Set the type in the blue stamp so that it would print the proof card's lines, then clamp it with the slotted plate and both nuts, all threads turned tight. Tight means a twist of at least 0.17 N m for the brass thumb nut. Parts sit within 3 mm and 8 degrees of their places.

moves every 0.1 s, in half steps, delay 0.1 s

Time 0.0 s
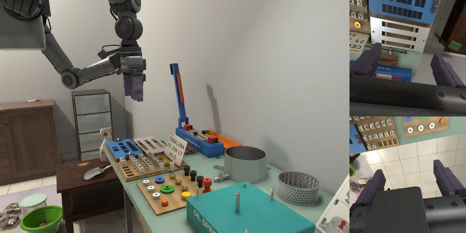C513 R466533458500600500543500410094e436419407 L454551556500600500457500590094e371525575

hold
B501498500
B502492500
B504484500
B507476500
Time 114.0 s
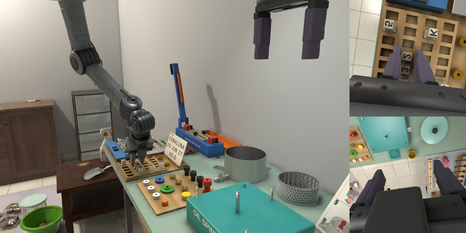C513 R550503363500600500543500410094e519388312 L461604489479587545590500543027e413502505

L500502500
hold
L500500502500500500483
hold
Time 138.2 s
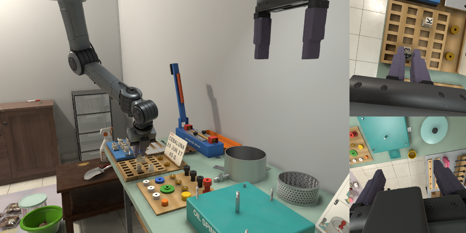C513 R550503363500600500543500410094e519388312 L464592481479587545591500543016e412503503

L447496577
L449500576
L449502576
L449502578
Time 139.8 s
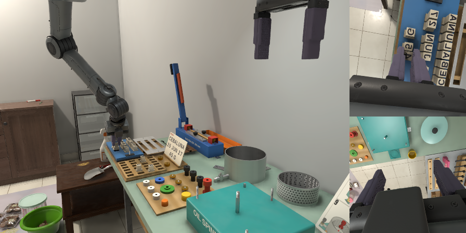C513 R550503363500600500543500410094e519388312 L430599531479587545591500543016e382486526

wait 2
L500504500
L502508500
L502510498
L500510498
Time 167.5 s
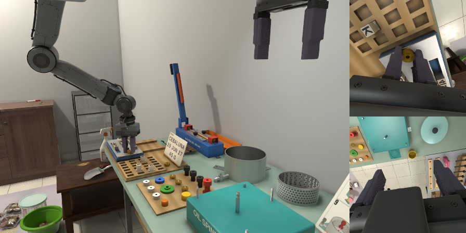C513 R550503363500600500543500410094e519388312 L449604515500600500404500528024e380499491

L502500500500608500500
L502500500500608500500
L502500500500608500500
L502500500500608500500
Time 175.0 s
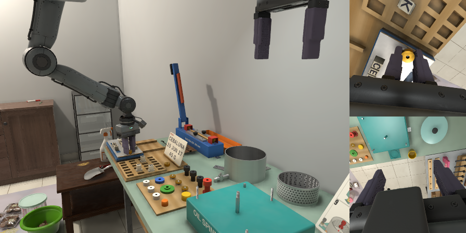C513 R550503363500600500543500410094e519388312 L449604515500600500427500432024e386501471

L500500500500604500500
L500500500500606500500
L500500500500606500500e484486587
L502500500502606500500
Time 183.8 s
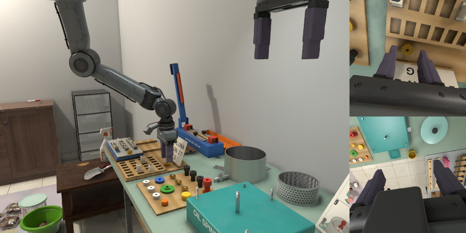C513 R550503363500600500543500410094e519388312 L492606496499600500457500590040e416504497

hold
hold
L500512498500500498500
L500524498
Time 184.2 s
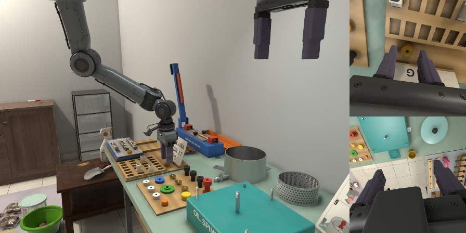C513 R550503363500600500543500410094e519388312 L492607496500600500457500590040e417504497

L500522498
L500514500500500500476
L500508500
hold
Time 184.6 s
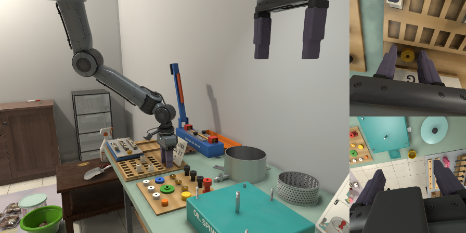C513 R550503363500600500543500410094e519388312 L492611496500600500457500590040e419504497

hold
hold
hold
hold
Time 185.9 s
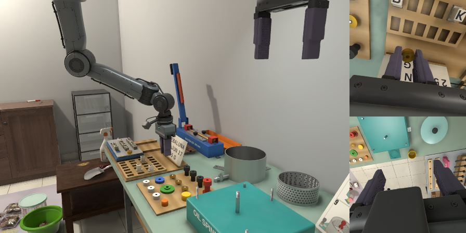C513 R550503363500600500543500410094e519388312 L490599498501600500452500588024e411504497

L436490567500432500500
L426496575500424500500
L426500577500424500500
L429500578500424500500
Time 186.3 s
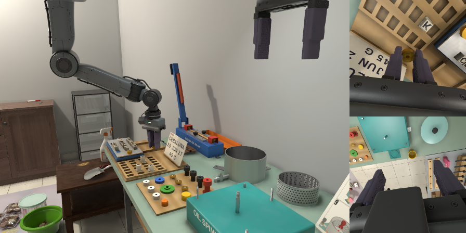C513 R550503363500600500543500410094e519388312 L476597513501600500415501553024e399504491

L428500576500426502500
L426500577500426502500
L426500577500424500500e496500472
L426500577500424500500
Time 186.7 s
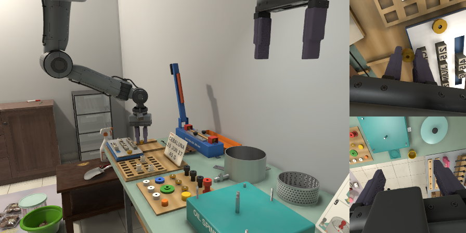C513 R550503363500600500543500410094e519388312 L460597530500600499400500498024e395504482

L429500578500426502500
L430500576502424502500
L428500576502424500500
L426500577500426500500
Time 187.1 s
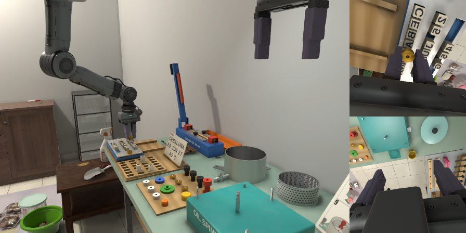C513 R550503363500600500543500410094e519388312 L443597547500600500418500443024e398505478

L430500576500426502500
L439504568500434502500
L448510556500448500500
L469514535502470500500
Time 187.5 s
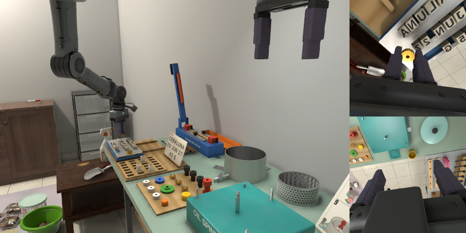C513 R550503363500600500543500410094e519388312 L429598562501600499458500409024e406505482

L487516515
L496512503
hold
L500500502
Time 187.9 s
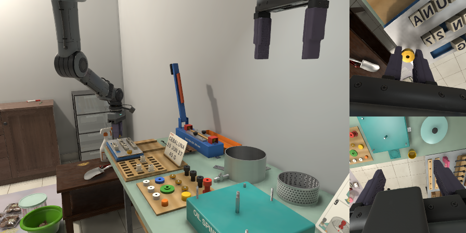C513 R550503363500600500543500410094e519388312 L426601565501600500466500406024e407505486

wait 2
L500502500
L500504500
L500506500
L500508500
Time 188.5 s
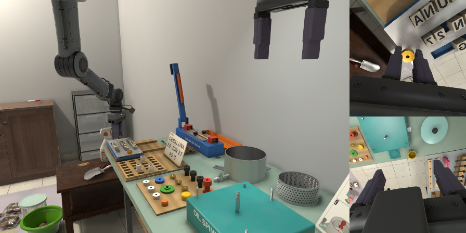C513 R550503363500600500543500410094e519388312 L426601565501600500466500406024e407505487

L500510500
L500508500
hold
hold
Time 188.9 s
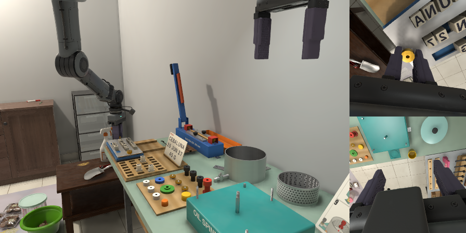C513 R550503363500600500543500410094e519388312 L425603565501600500466500406024e407505488

L500502500500544500500e474498514
L500502500500588500500
L500502500500602502500
L500502500500604502500
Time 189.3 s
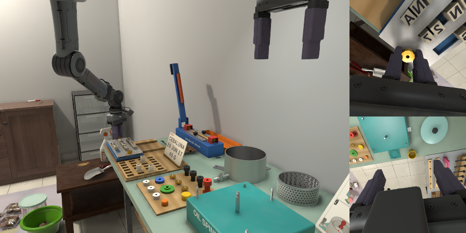C513 R550503363500600500543500410094e519388312 L425603565501600500438500422024e402505490

L502502500500604500500
L502502500500604500500
L502502500500606500500e455478550
L502502500502606500500
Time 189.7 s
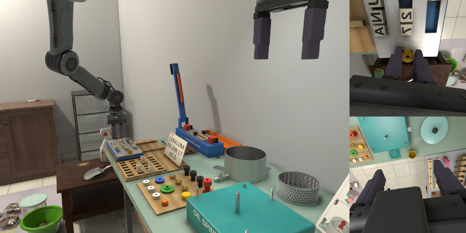C513 R550503363500600500543500410094e519388312 L425603565500600500400500498024e391500501

L502502500502604500500
L502502500500604500500
L502502500500604500500
L502502500500604500500
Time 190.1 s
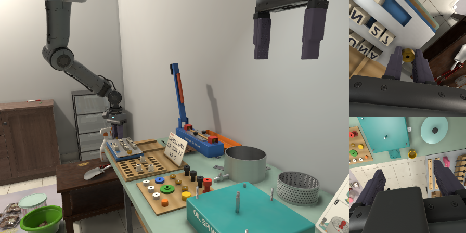C513 R550503363500600500543500410094e519388312 L425603565500600500429500570024e384495512

L502502500500604500500
L502502500502604500500
L502502500502604500500
L502502500500604500500
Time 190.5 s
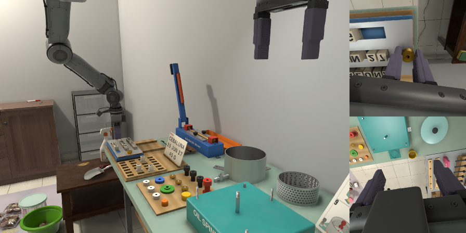C513 R550503363500600500543500410094e519388312 L425603565500600500490500600024e382490520

L502502500502602500500
L502502498502602500500
L502502498500602500500
L502502498500602500500
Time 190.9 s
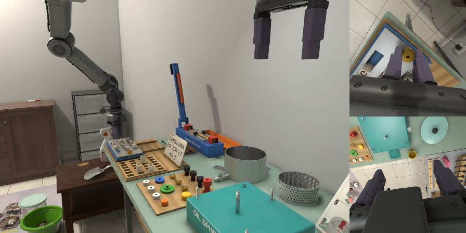C513 R550503363500600500543500410094e519388312 L425603565500600500564500577024e382483530

L502502498502604500500
L502502498502604500500
L502502498500602500500
L502502498500602500500e512484520
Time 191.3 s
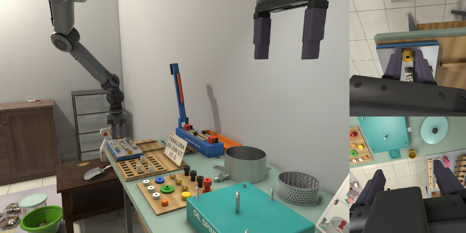C513 R550503363500600500543500410094e519388312 L425603565500600500600500509024e384478537

L502502498500604500500
L502502498500604500500
L502502498500602500500
L502502498500602500500
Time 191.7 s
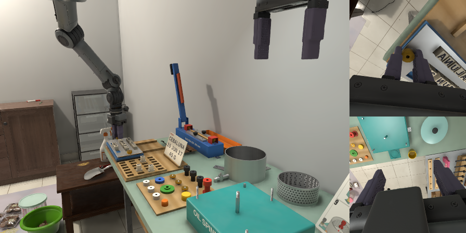C513 R550503363500600500543500410094e519388312 L425603565500600500576500435024e387474542

L502502498500604500500
L502502498502604500500
L502502498502602500500
L502502498500602500500
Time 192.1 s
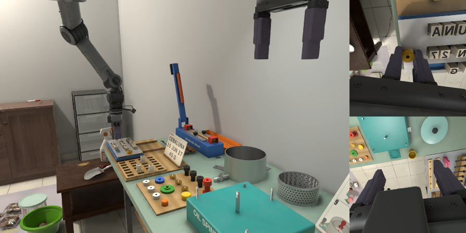C513 R550503363500600500543500410094e519388312 L425603565501600500498500400024e391469547

L502502498500604500500
L502502498500596500500
L502502498500558500500
L502502498500520500500
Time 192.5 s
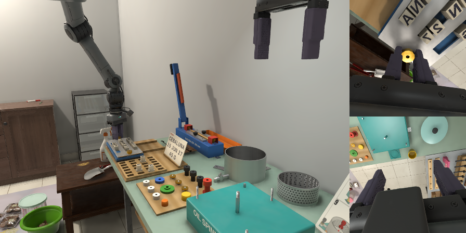C513 R550503363500600500543500410094e519388312 L425603565501600500436500423024e394467549

hold
hold
L502502498500500500510
hold
hold
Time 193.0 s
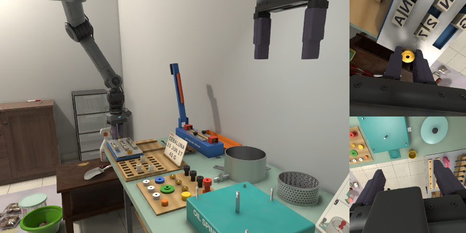C513 R550503363500600500543500410094e519388312 L425603565500600500429500429024e394467549

hold
L498500502502490500500
L498498502500452500500
L500500500500412500500e483512487
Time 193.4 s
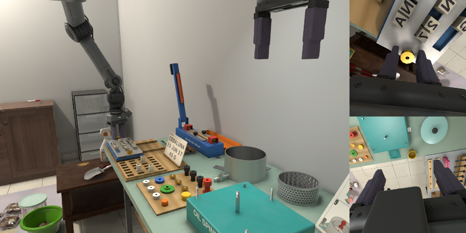C513 R550503363500600500543500410094e519388312 L426604565501600500435501424034e394467549

L500500500500394500500
L498500500500390500500
L501500504500390500500
L500500500500392500500
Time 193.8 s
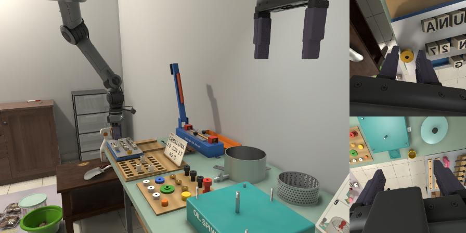C513 R550503363500600500543500410094e519388312 L426604565501600500509500400034e390470546

L500500498500392500500
L500500500498390500500
L500500502500390500500e484522475
L500500500500390500500
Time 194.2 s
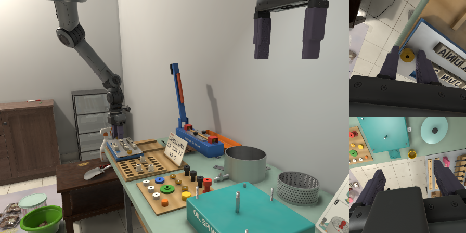C513 R550503363500600500543500410094e519388312 L426603565500600500586500449034e386474541

L498502498500392500500
L502500502500392500500
L502500500500390500500
L500500500500390500500
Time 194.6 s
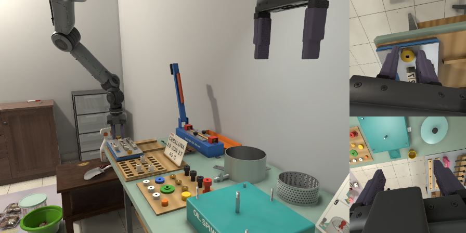C513 R550503363500600500543500410094e519388312 L426604565500600500598500520034e384478537

L500500500500392500500
L500500500500392500500e493530458
L500502498500392500500
L500502498500392500500
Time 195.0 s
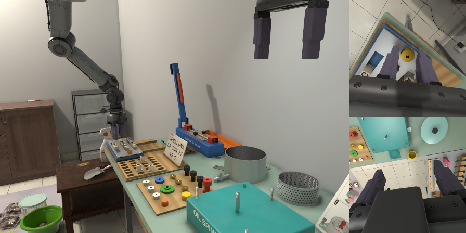C513 R550503363500600500543500410094e519388312 L426603565500600500551500586034e382484529

L500500502500390500500
L500500502500390500500
L500500500500392500500
L500500500500392500500
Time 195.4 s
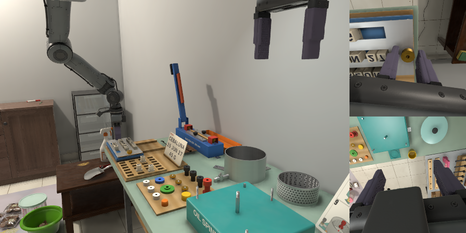C513 R550503363500600500543500410094e519388312 L426604565500600500470500595034e383490520

L500500500500392500500
L502500500500392500500
L502502500500390500500
L500500500500392500500
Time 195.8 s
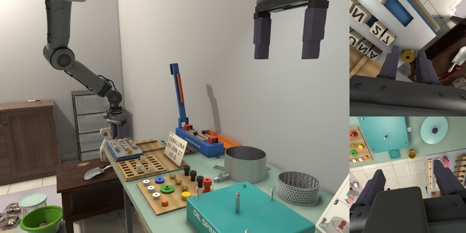C513 R550503363500600500543500410094e519388312 L426604565500600500405500532034e388498506

L500500500500392500500
L500500502500392500500
L502500500500392502500
L500500500500400502500
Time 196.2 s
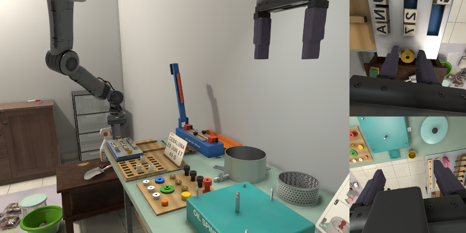C513 R550503363500600500543500410094e519388313 L425604565501600499408500460034e394502498

L500500500502438500500
hold
hold
L500500502500502500482
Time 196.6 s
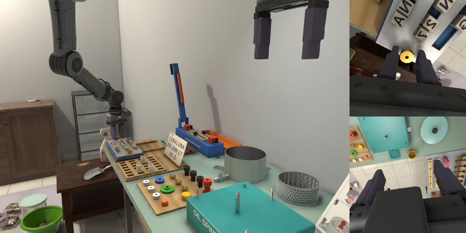C513 R550503363500600500543500410094e519388313 L425604565501600500430500429034e400504492

L502500500500500500500
hold
L500500500
hold
hold
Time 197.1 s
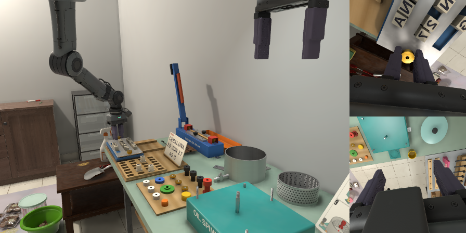C513 R550503363500600500543500410094e519388312 L426604565501600500430500429024e400504492

hold
hold
L498500502500546500500
L498500502500594502500
L500500502500610502500
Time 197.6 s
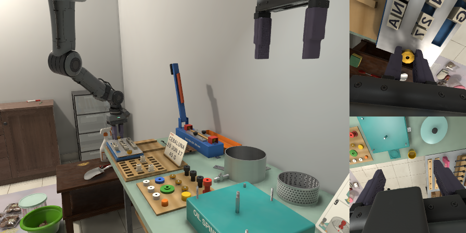C513 R550503363500600500543500410094e519388312 L426604565501600500415500448024e398503493

L500500502500610500500
L500500502502610500500
L500500502502612500500
L502500502500612500500
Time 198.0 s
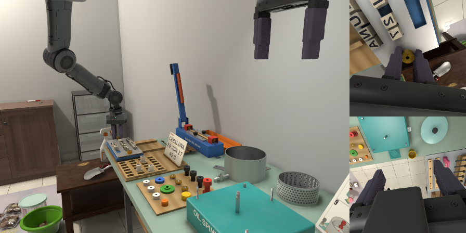C513 R550503363500600500543500410094e519388312 L425604565501600500404500528024e389499503

L502500502500610500500
L502500502502610500500
L504500501502612500500
L504500501502612500500
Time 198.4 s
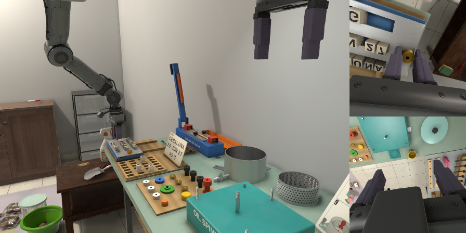C513 R550503363500600500543500410094e519388312 L425604565500600500456500590024e384493515

L504500499500610500500
L504500499500610500500
L504500499500612500500
L504500497500610500500
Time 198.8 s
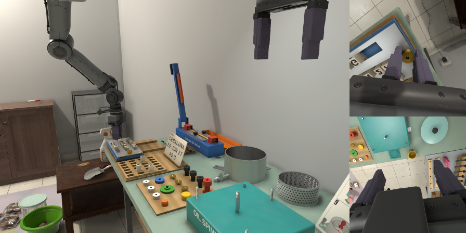C513 R550503363500600500543500410094e519388312 L425604565500600500538500592024e382486525

L504500497500610500500
L503500497500610500500
L503500497500610500500
L503500495500608500500
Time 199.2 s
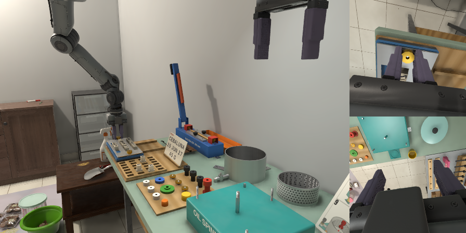C513 R550503363500600500543500410094e519388312 L425604566500600500597500523024e384478536

L503500495500608500500
L501500496500610500500
L501500496500610500500e510484518
L501500496500610500500
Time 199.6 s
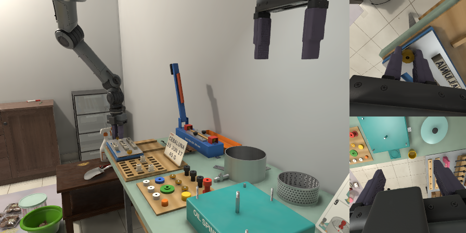C513 R550503363500600500543500410094e519388312 L426604566500600501582500443024e387474541

L499500496500610500500
L499500496500608500500
L499500496500608500500
L500500498500610502500
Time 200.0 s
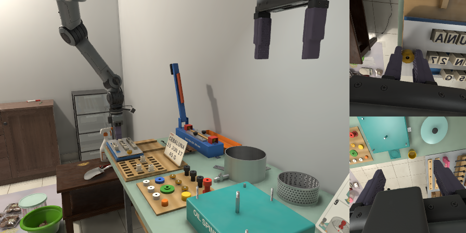C513 R550503363500600500543500410094e519388313 L426604565501600500524500403024e389471544

L498500498500610502500
L498500498500610500500
L498500498500602500500
L498500500500562500500
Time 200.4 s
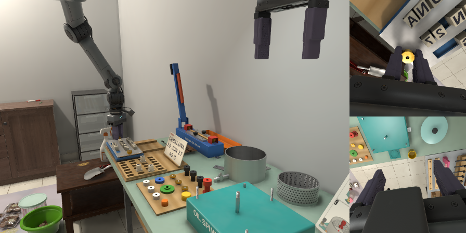C513 R550503363500600500543500410094e519388313 L426604565501600500444500417024e393468548

L498500500500522500500
hold
hold
L498500500500498500510
hold
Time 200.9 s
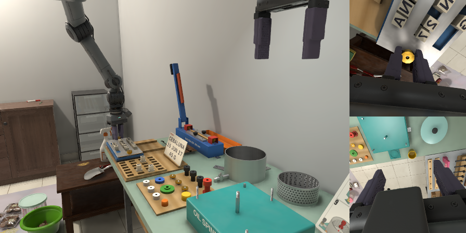C513 R550503363500600500543500410094e519388313 L426604565501600500429500429024e394467549

hold
hold
L504500499500492500500
L502500500500454500500
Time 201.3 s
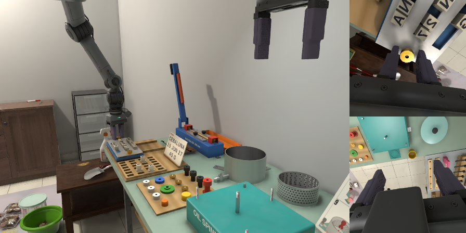C513 R550503363500600500543500410094e519388313 L425604565500600500430500429034e394467549

L500500500500412500500
L500500500500394500500
L502500500500392500500e480516484
L500500500500390500500
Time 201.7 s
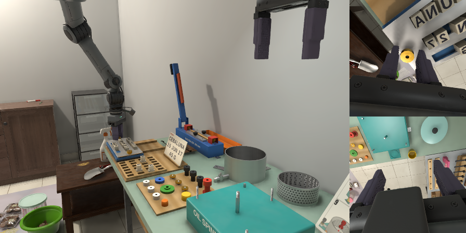C513 R550503363500600500543500410094e519388313 L426604565500600500478500403034e392469547

L498500500500390500500
L502500500500392500500
L500500500500392500500
L500500500500390500500
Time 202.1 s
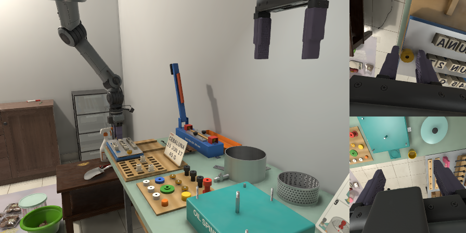C513 R550503363500600500543500410094e519388312 L426604565500600500557500418034e388472543

L500502500500390500500
L500502500500390500500e486524472
L500500500500392500500
L500500500500392500500
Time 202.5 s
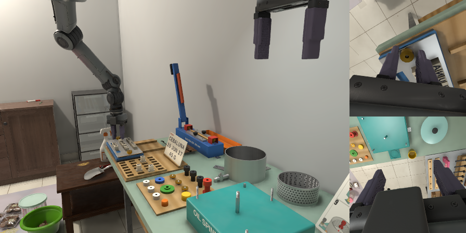C513 R550503363500600500543500410094e519388312 L426604565500600500599500489034e385477538

L500500500500390500500
L500500500500392500500
L500500500500392500500
L500500500500390500500e495530458
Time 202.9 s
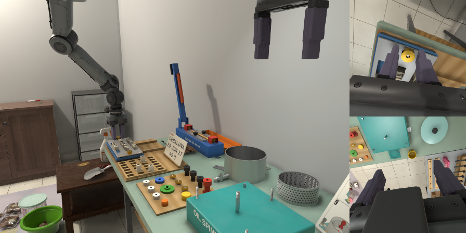C513 R550503363500600500543500410094e519388312 L426604565500600500568500573034e382483530

L500500500500390500500
L500502498500392500500
L500500500500392500500
L500500500500392500500
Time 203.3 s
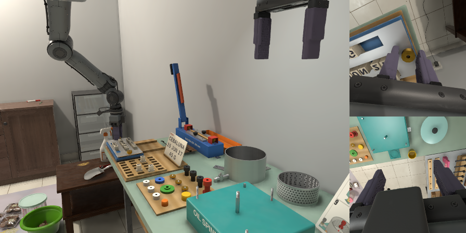C513 R550503363500600500543500410094e519388312 L426604565500600500501500600034e382488523

L500500502500392500500
L500500500500392500500
L500500500500392500500
L502502500500392500500
